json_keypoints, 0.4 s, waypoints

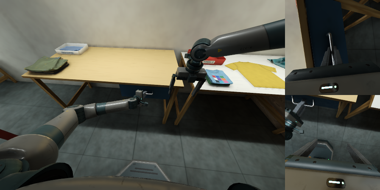R 544 -195 929, 0 0 -100, -1 -100 0, 128. L 742 32 696, 84 -32 -44, -47 0 -88, 12. Base. Head 5 48. Camera 133 6 1352, 66 6 -75, 9 -100 0
{"right": {"points": [543.9, -194.5, 1049.1, 544.9, -120.7, 929.0, 543.8, -268.7, 929.2]}, "left": {"points": [642.0, 70.5, 749.6, 735.0, 31.8, 682.5, 749.8, 31.8, 710.5]}, "base": [0.0, 0.0, 0.000], "head": [0.089, 0.838]}

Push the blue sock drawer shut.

{"right": {"points": [544.3, -194.4, 1048.8, 545.2, -120.5, 928.7, 544.2, -268.5, 928.9]}, "left": {"points": [652.7, 71.1, 749.6, 748.8, 33.2, 687.7, 758.1, 33.2, 705.4]}}
